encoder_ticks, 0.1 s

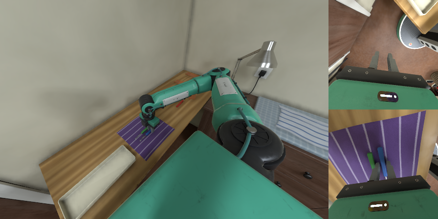R joints 78 60 -96 125 -104 80 -31, 448 -263 838, 0 0 -100, -99 -12 0, 20. L joints 16 83 -11 139 90 -98 -4, 351 377 962, -1 0 -100, -81 -58 0, 26. Torso joints 601. Base. Head -43 45. Camera 113 -55 1395, 51 -49 -71, -69 -73 0
2941,2733,953,3469,861,2961,1699,20,2226,2997,1927,3632,3070,928,2007,26,601,0,0,2048,1554,2559

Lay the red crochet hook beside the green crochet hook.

2955,2738,965,3477,881,2977,1698,27,2225,2998,1928,3633,3071,930,2007,26,601,0,0,2048,1555,2559
